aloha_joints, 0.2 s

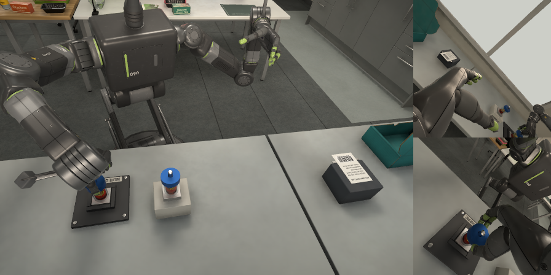R joints 126 30 -128 59 -42 114 30, 526 -292 102, 1 -1 -100, -99 14 -1, 43, tips 16 16 124, 24 75 125, 7 75 125, -10 43 56, -22 42 51. L joints 39 48 38 131 88 -87 92, 410 297 313, 36 -92 -16, -92 -38 8, 96, tips 15 12 123, 21 -106 124, 4 -106 125, -13 -107 122, -28 -104 102. Torso joints 157. Camera 961 -248 668, -57 39 -72, 50 86 7
[0.683, 0.838, 0.663, 2.291, 1.532, -1.515, 1.606, 1.00, 0.015, 0.012, 0.123, 0.021, -0.106, 0.124, 0.004, -0.106, 0.125, -0.013, -0.107, 0.122, -0.028, -0.104, 0.102, 2.201, 0.526, -2.227, 1.026, -0.734, 1.983, 0.524, 0.45, 0.016, 0.016, 0.124, 0.024, 0.075, 0.125, 0.007, 0.075, 0.125, -0.010, 0.043, 0.056, -0.022, 0.042, 0.051, 0.157]

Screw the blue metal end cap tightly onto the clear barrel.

[0.684, 0.839, 0.663, 2.291, 1.532, -1.515, 1.607, 1.00, 0.015, 0.012, 0.123, 0.021, -0.106, 0.124, 0.004, -0.106, 0.125, -0.013, -0.107, 0.122, -0.028, -0.104, 0.102, 2.218, 0.633, -2.230, 1.056, -0.574, 1.818, 0.950, 0.30, 0.017, 0.034, 0.121, 0.023, 0.065, 0.124, 0.006, 0.068, 0.123, -0.010, 0.042, 0.056, -0.022, 0.041, 0.052, 0.157]
